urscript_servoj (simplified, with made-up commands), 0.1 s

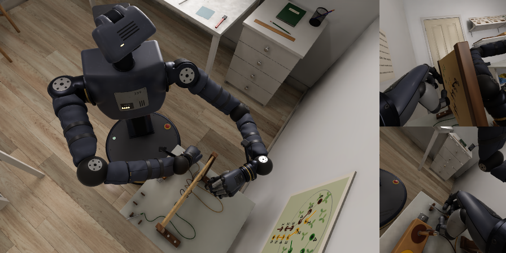R joints 94 -7 -114 85 -50 40 121, 339 195 743, 1 1 -100, -62 78 0, 9, tips 17 30 106, 18 64 108, 7 43 74, -10 40 66, -22 39 60. L joints 39 48 -19 91 134 -69 -41, 517 190 969, -11 -81 -57, -41 56 -72, 8, tips 18 -30 106, 18 -63 108, 6 -43 74, -10 -40 66, -21 -39 60. Torso joints 548. Base. Camera 645 14 1791, -40 20 -89, 28 96 9
right: servoj([1.6320, -0.1285, -1.9821, 1.4836, -0.8770, 0.7060, 2.1056])
right: rq_move(232)
right: set_thumb([0.017, 0.030, 0.106])
right: set_index([0.018, 0.064, 0.108])
right: set_middle([0.007, 0.043, 0.074])
right: set_ring([-0.010, 0.040, 0.066])
right: set_little([-0.022, 0.039, 0.060])
left: servoj([0.6771, 0.8389, -0.3387, 1.5848, 2.3435, -1.2013, -0.7113])
left: rq_move(234)
left: set_thumb([0.018, -0.030, 0.106])
left: set_index([0.018, -0.063, 0.108])
left: set_middle([0.006, -0.043, 0.074])
left: set_ring([-0.010, -0.040, 0.066])
left: set_little([-0.021, -0.039, 0.060])
set_torso([0.548])
set_base([0.000, 0.000, 0.0000])

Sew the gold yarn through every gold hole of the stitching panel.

right: servoj([1.6337, -0.1274, -1.9820, 1.4857, -0.8760, 0.7058, 2.1057])
right: rq_move(235)
right: set_thumb([0.017, 0.032, 0.106])
right: set_index([0.018, 0.061, 0.108])
right: set_middle([0.006, 0.043, 0.074])
right: set_little([-0.021, 0.039, 0.060])
left: set_thumb([0.018, -0.030, 0.107])
left: set_middle([0.006, -0.044, 0.074])
left: set_ring([-0.010, -0.040, 0.065])
set_base([0.000, 0.000, -0.0001])
